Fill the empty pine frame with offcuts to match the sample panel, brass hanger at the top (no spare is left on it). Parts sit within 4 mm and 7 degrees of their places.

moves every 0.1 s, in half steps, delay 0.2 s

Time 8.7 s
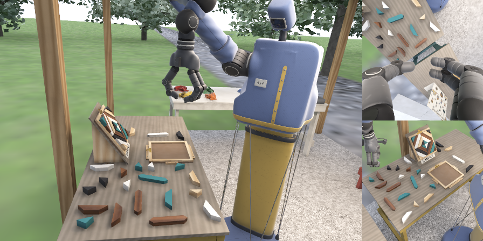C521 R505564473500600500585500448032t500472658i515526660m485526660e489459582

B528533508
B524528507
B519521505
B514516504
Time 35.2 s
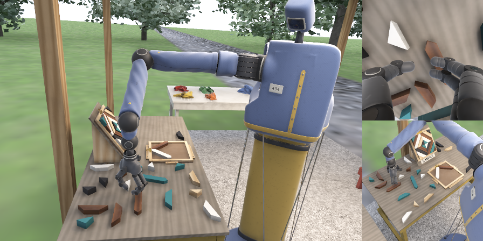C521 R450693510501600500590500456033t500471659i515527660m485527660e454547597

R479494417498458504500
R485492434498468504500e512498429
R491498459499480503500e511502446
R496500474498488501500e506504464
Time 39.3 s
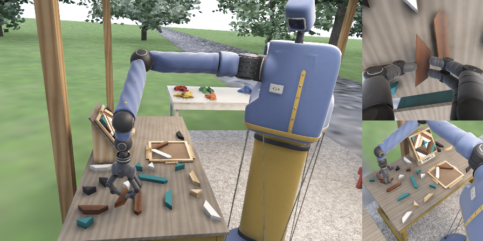C521 R447687495499600499598501480026t500475659i515524660m485524660e454547590

R536496642499570498500e511512636
R537496639499570498500t500508496i500493497m500494497
R537498639502570499500
R536498642502570499500
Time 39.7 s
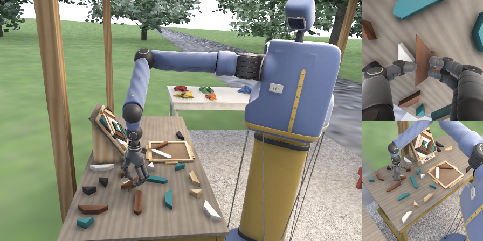C521 R453686524499600499576500435025t500476659i515523660m485524660e455549620

R536496638501570497500
R538498641501570497500
R538498641502570499500e567512639
R537496639500570500500e577514640
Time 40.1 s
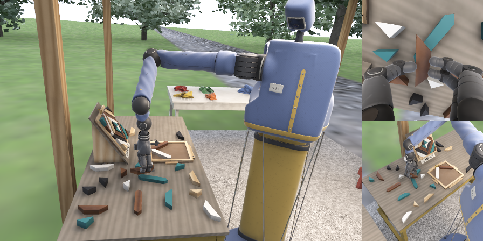C521 R461686554499600499533500406025t500476659i515523660m485523660e463551651

R536498638500568500500e587514637
R533498630502564499500e587510622
R530498613502558499500e585510607
R527498596502548499500e577508587
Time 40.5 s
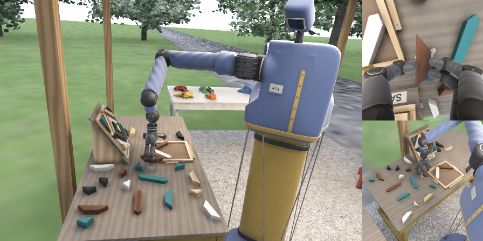C521 R468686585499600499481499402025t500476659i515523660m485523660e480554682

R521498576502538499500e563502567
R515498552502526499500e543502544
R510500531500516500500
R505506516500508500500
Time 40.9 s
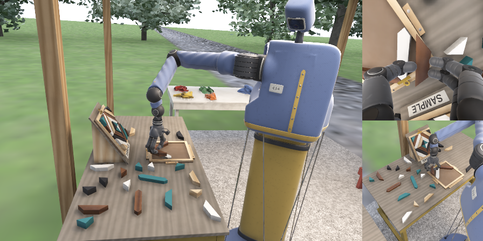C521 R473686606499600500447499415025t500476659i515523660m485523660e497555701

R504512507
R502512499
R501508497
R502504499
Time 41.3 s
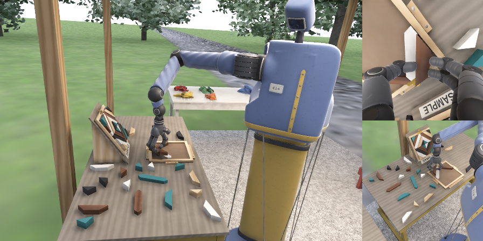C521 R475688610500600500440499420025t500476659i515523660m485523660e501556705

hold
hold
hold
hold
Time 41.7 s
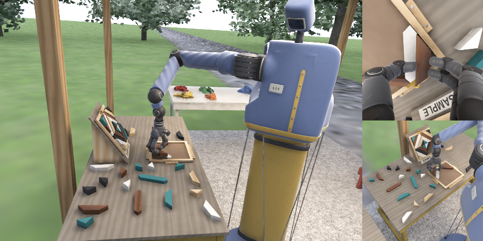C521 R475690610500600500441500420025t500476659i515523660m485523660e500555704

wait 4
R502498499
hold
hold
hold
R502502499497502502500
R502506499495502503500
R503508501
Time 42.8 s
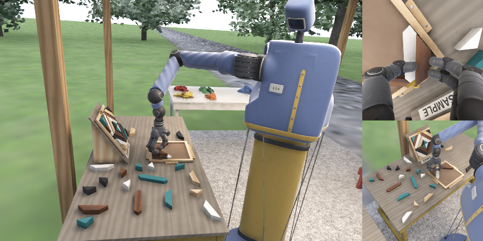C521 R474690610499600499441499420025t500476659i515523660m485523660e500555704

R503508501498500501500
R504508502
R506508506
R505508504
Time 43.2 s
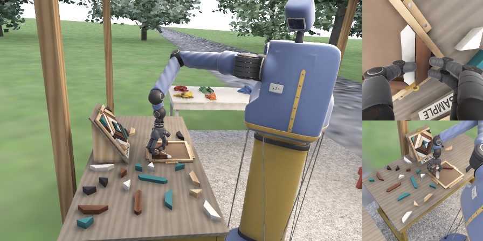C521 R474693610498600497440497420025t500476659i515523660m485523660e501556705

R503508501e502508503
R502508499
R501508497
R502506499
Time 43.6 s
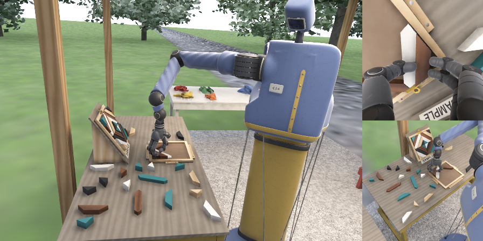C521 R475695611498600497440497420025t500476659i515523660m485523660e501556705

R502504499
hold
Rt500509496m500493498
hold
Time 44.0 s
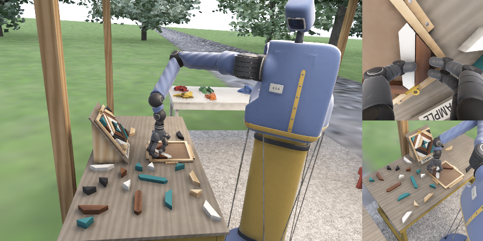C521 R475697611498600497440497420026t500475659i515523660m485523660e500557704

hold
R502498499t500505498i500496499m500496499
R502496499t500501500i500499500m500499500
R502492499t500501500i500499500m500499500
R501488497500502500500t500500499i500500499m500500499
R496482490500504500500i500500499
R489480483500506500500
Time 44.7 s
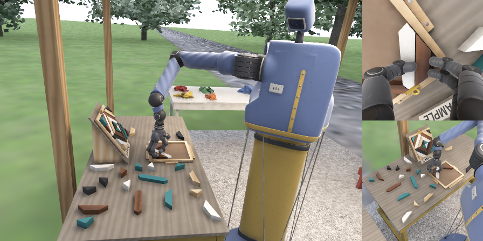C521 R474696610498600497440497420026t500475659i515523660m485523660e500556704

R476484465500512500500m500500501
R466492448502518499500i500500501m500500501e450506449
R452498431503524498500e432508427
R442498418503530501500
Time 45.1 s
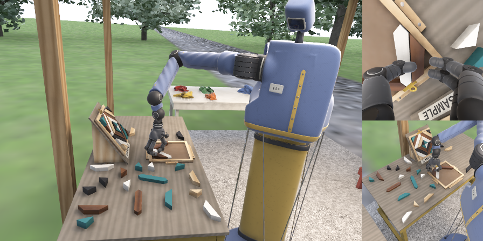C521 R472693607498600497436496424025t500475658i515523659m485523659e497556702

R440498415503532501500
R441496416502532499500
R450494427502526499500
R460494443500522500500
